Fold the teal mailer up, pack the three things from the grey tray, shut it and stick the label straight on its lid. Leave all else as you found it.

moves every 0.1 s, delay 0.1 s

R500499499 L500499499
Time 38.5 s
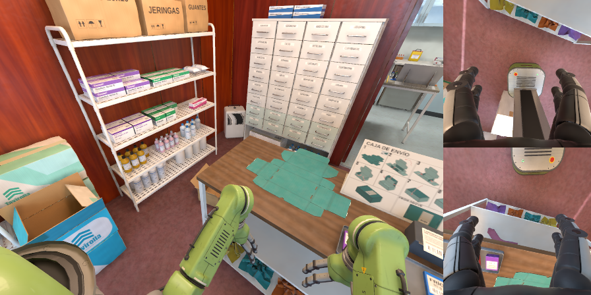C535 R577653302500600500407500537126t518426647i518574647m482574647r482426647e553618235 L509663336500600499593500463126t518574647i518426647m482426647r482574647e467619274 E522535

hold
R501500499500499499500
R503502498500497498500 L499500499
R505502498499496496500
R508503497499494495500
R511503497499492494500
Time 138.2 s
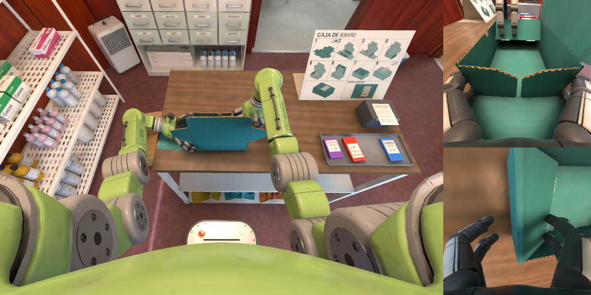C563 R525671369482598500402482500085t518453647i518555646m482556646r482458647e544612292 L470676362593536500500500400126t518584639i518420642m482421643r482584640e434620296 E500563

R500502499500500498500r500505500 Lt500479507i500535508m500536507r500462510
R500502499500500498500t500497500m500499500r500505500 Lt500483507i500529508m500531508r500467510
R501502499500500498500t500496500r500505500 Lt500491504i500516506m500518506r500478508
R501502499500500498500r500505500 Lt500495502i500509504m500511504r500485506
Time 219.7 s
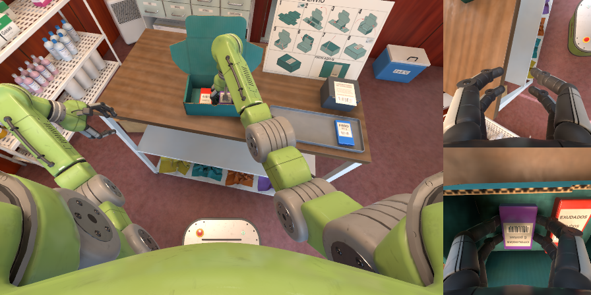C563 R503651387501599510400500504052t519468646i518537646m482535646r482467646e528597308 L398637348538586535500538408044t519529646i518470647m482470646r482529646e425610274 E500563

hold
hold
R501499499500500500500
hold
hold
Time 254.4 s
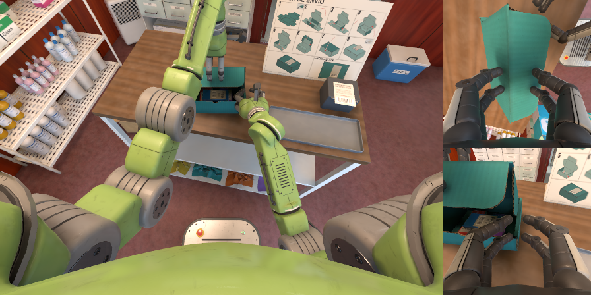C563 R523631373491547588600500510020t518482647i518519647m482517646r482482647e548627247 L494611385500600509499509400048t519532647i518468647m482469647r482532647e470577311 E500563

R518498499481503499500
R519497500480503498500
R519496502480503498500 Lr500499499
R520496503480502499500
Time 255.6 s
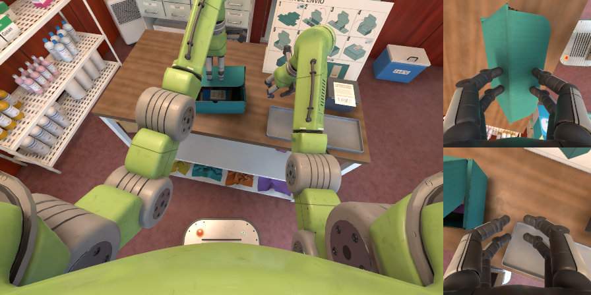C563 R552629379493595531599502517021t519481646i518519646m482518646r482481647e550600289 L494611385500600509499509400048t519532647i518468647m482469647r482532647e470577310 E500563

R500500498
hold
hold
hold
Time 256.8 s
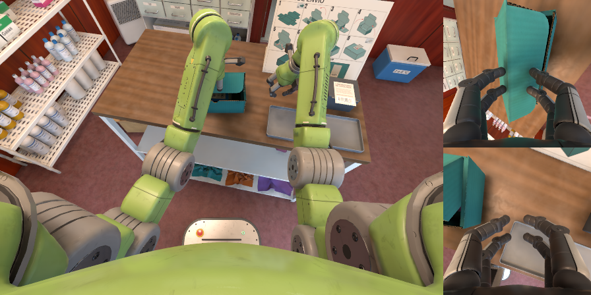C563 R552629379494595530599501517021t519481646i518519646m482518646r482481647e550599290 L493617381500585553500553415039t519527647i518472647m482472647r482527646e466607289 E500563

L499514494521500500500r500502501
L499516493521500500500i500501500m500501500
L500518493520500500500
L500520492519500501500i500502500m500502500
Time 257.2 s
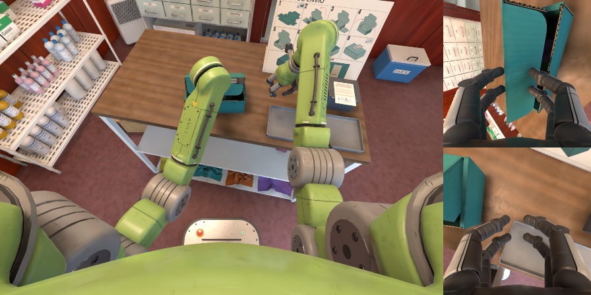C563 R552629379494595530599501517021t519481646i518519646m482518646r482481647e550599290 L493622379501566575500575434040t519526647i518471647m482470647r482529647e462622274 E500563

L499520492515500501500t499501500i500503500m500503500r500500501
L499519492510500500500t499504499i500500499m500500499r500502500
L499513494499500500500t499505499m500499500
L500507495489500500500
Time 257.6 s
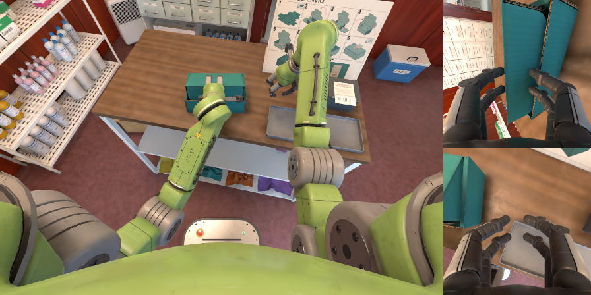C563 R552629380494595530599501517021t519481646i518519646m482518646r482481647e550599290 L492629377500557583500583443044t518530646i518470647m482470647r482530647e458628265 E500563

L500502496482500500500t500501500
L499502496479500500500t501500501
L499503496479500500500r500500499
L500505494480500500500m500502499r500499500
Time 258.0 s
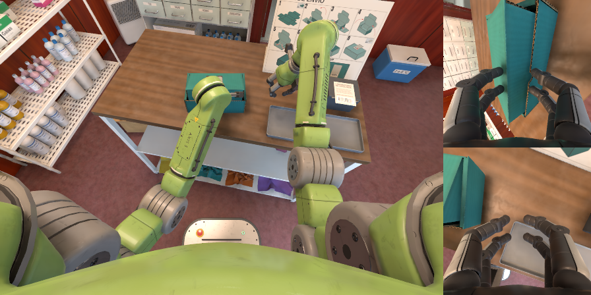C563 R552629379494595530599501517021t519481646i518519646m482518646r482481647e550599289 L492630374500576565500565424046t518530647i518469646m482468647r482531647e462621274 E500563

L499510494482500500500m500503499
L499515494486500500500i500503500
L499517495491500500500
L499516496495500500500i500504500m500503500
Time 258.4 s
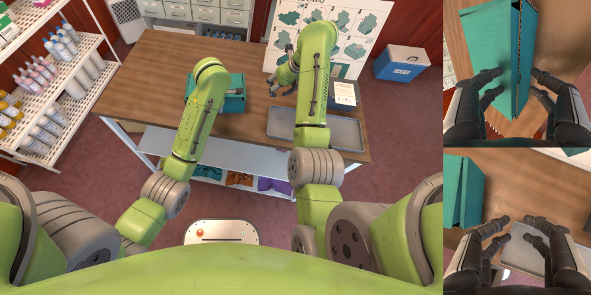C563 R552629379494595530599501517021t519481646i518519646m482518646r482481647e550599289 L492636372500587548500548413046t519530647i518468647m482469646r482530647e463617279 E500563

L500510497m500503500
hold
hold
Li500505500
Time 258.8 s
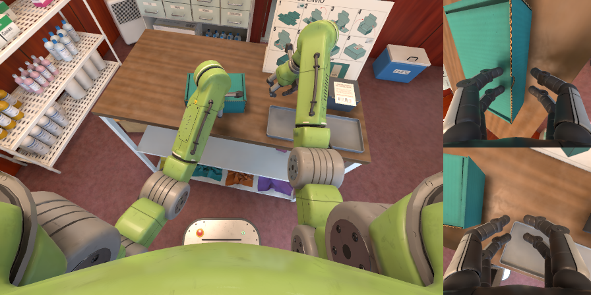C563 R552629379494595530599501517021t519481646i518519646m482518646r482481647e550599289 L492638372500588547500547412045t519530647i518469647m482470647r482530647e463617279 E500563

R502499499500500501500t500497500i500503500m500504500r500497500 L500498500t500503500i500502500m500500499r500503500
R512495495500503507500t500496500i500504500r500496500 L500482499t500508500i500496500m500494500r500508500
R524492491501506513500m500504500 L500464502499500500500i500494499m500492500
R531490488501508517500e521498494 L500458516497500500500
R532490487501508518500e522500496 L500466531494500500500i500496500e505479522
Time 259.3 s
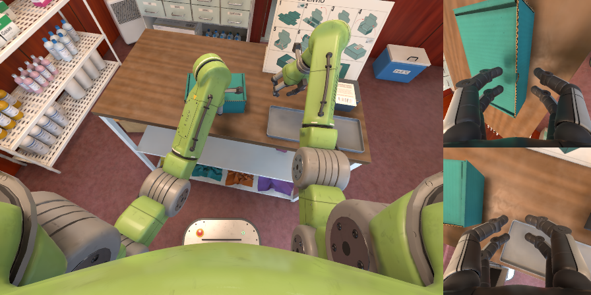C563 R558627377484593532598513512029t519477646i518522646m482522646r482478647e556598287 L493630372500589546500546411056t519537647i518465647m482464646r482536647e465610284 E500563

R531490489500508518500e522499497 L499472541492500500500e511462551
R530491490500508518500 L499476545491500500500
R530490490501508518500 L499474546492500500500
R530491488501507517500 L499477544493500500500
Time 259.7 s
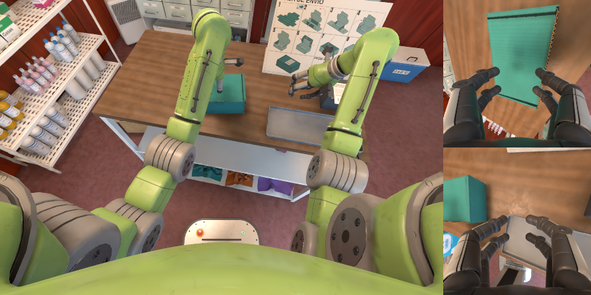C563 R570624373464586536593538501029t519477646i518523646m482523646r482477647e564598284 L492620389500593536500536407060t519538647i518462647m482463646r482537647e469594305 E500563

R529491487501507517500 L499475542494500500500
R528492488500507517500 L499477539494500499500
R528493489500508517500 L498484526
R529494490500508517500
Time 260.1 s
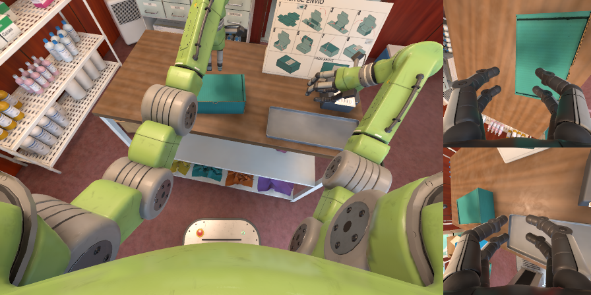C563 R582620368448575541580559492029t519477646i518523646m482523646r482477647e572595282 L492611406500597525500525403060t519538647i518462647m482463646r482538647e470573320 E500563

R533497489501508517500 L499499500501500500500
R537498488501508517500 L499499498
R542502489501508517500e531498501
R546506490501508517500e535503503 Le500500501
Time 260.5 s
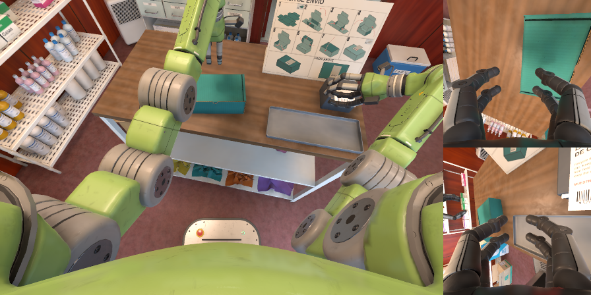C563 R596619365437560548562577484029t519477646i518523646m482523646r482477647e583593281 L492610407500597526500526403060t519538647i518462647m482462646r482538647e471574321 E500563

R548509491501508517500
R548510491501508517500
R545513491501508517500
R541519492501508516500
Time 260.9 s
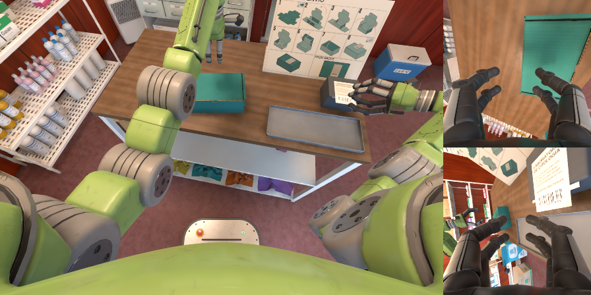C563 R616621361429542556538590480029t519477646i518523646m482523646r482477647e599589282 L492609407500597526500526403060t519538647i518462647m482462646r482538647e470572320 E500563

R527531495500506510500
R512543498
R501536499
hold
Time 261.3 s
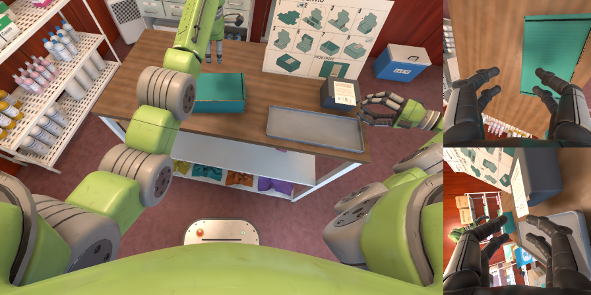C563 R626635360427532560524595478029t519477646i518523646m482523646r482477647e607592284 L492609407500597526500526403060t519538647i518462647m482462646r482538647e470572320 E500563

hold
R498499499
hold
hold
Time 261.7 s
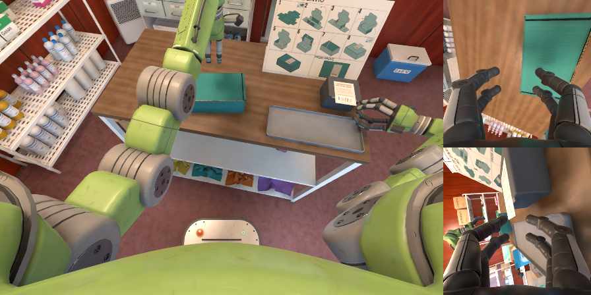C563 R626636360428534561525594478029t519477646i518523646m482523646r482477647e608593284 L492609407500597526500526403060t519538647i518462647m482462646r482538647e470572320 E500563

hold
hold
R498499499
R497499499
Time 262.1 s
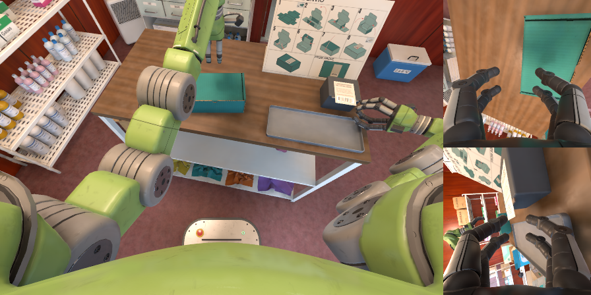C563 R626637360428534561526594478029t519477646i518523646m482523646r482477647e607593284 L492609407500597526500526403060t519538647i518462647m482462646r482538647e470572320 E500563

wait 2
R499498499
hold
R497499501t500504500i500496500m500496500r500505500
R491499506
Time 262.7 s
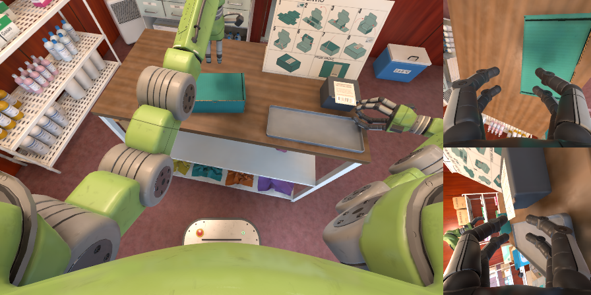C563 R626637360428534561526594478028t519478646i518522646m482522646r482478647e607593284 L492609407500597526500526403060t519538647i518462647m482462646r482538647e470572320 E500563

R486499510501499500500t500504500i500496500m500496500
R484499512t500505499i500493498m500493498r500508498
R487499510500499500500t499500500i500499500m500499500r500501500
R492499505t500499500r500499500
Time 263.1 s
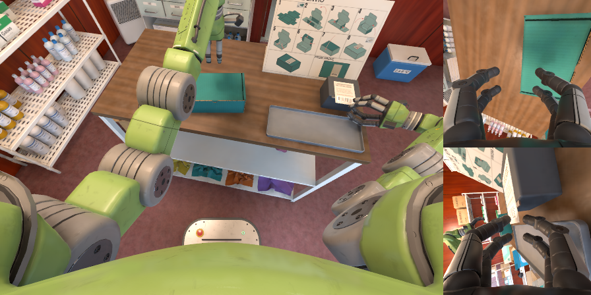C563 R621637365427533560526594479016t519483646i518516645m482516646r482485646e604594286 L492609407500597526500526403060t519538647i518462647m482462646r482538647e470572320 E500563

Rt500499501
hold
Rt500503500i500496500m500496500r500505500
Rt500505500r500505500
Rt500505500i500496500m500496500r500505500
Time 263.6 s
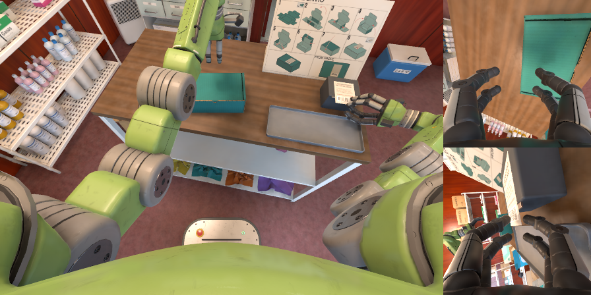C563 R620637366427534560526594479016t519484647i518516646m482517646r482485647e604595286 L492609407500597526500526403060t519538647i518462647m482462646r482538647e470572320 E500563

Rt500505500i500496500m500496500r500505500
Rt500505500i500496500m500496500r500505500
Rt500505500i500496500m500496500r500505500
Rt500505500i500496500m500496500r500505500
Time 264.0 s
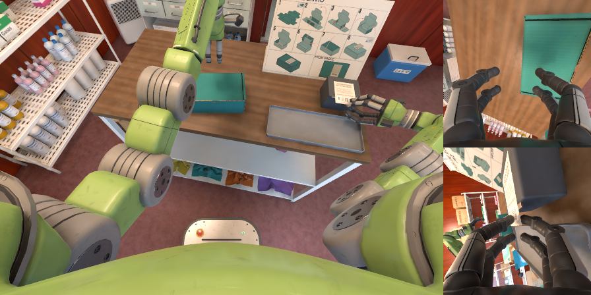C563 R620637366427533560526594479005t519490647i518511646m482512646r482490647e604595286 L492609407500597526500526403060t519538647i518462647m482462646r482538647e470572320 E500563

Rt500505500i500496500m500496500r500505500
Rt500501500i500496500m500495500
Ri500499500m500495500
Rt500508496i500491496m500492496r500510495
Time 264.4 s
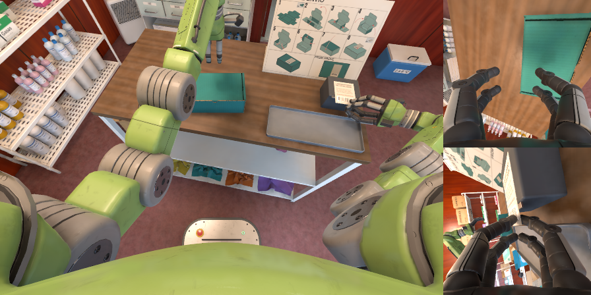C563 R620637366427533560526594479000t519493647i518508647m482508647r482494647e604594286 L492609407500597526500526403060t519538647i518462647m482462646r482538647e470572320 E500563

Rt500517492i500480489m500481489r500521488
Rt500523487i500471482m500471481r500531480
Rt500522487i500471482r500531480
hold
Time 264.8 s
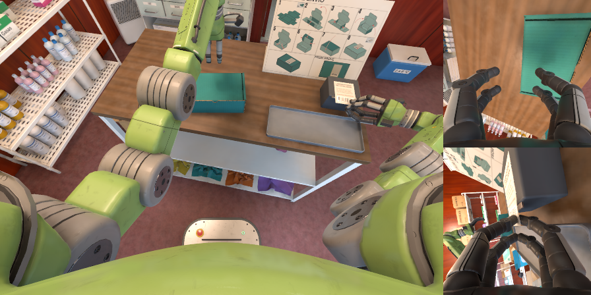C563 R620637366427533560526594479000t519495646i518506646m482506646r482496646e604594286 L492609407500597526500526403060t519538647i518462647m482462646r482538647e470572320 E500563

Ri500471482
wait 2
R499495498
R499484498
R499473498
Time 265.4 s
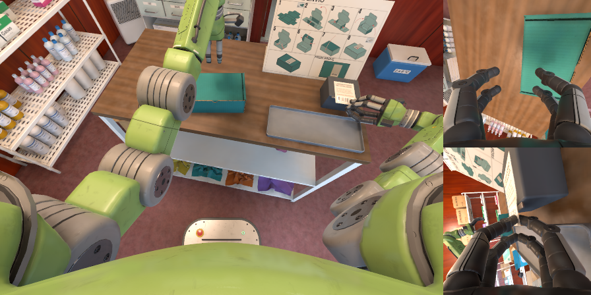C563 R620636366427533560526594479000t519496646i518506646m482506646r482497646e603594286 L492609407500597526500526403060t519538647i518462647m482462646r482538647e470572320 E500563

R499467498
R499467498
R499468498
R499473499
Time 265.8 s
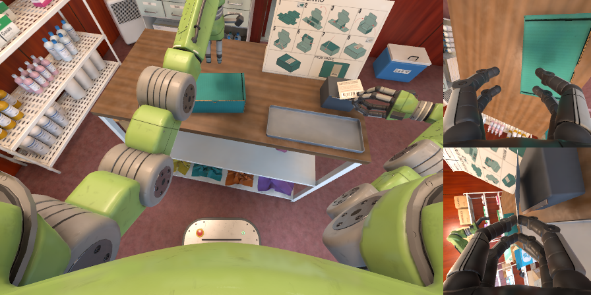C563 R620624366427534560526594479000t519496646i518506646m482506646r482497646e602588285 L492609407500597526500526403060t519538647i518462647m482462646r482538647e470572320 E500563

R499484500
R498495499
hold
hold
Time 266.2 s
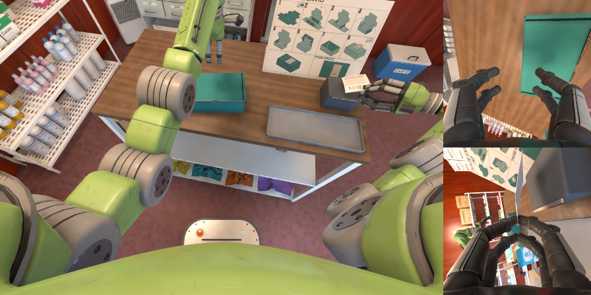C563 R620618366427534560526594479000t519496646i518506646m482506646r482497646e602586285 L492609407500597526500526403060t519538647i518462647m482462646r482538647e470572320 E500563

R477496503500499501500
R455495507498498501500
R442495509497498501500
R442493508498498502500
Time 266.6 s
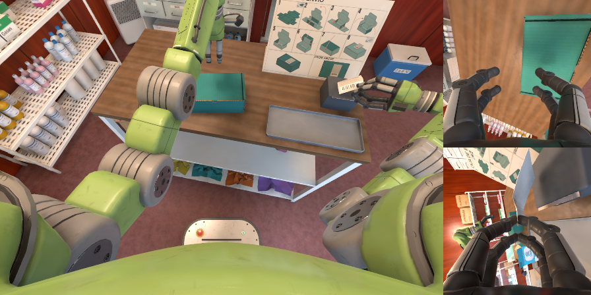C563 R609617368426534558525594477000t519496646i518506646m482506646r482497646e591589284 L492609407500597526500526403060t519538647i518462647m482462646r482538647e470572320 E500563

R443494508498498502500
R444495508498498502500
R444495509498498502500
R443494509498498502500
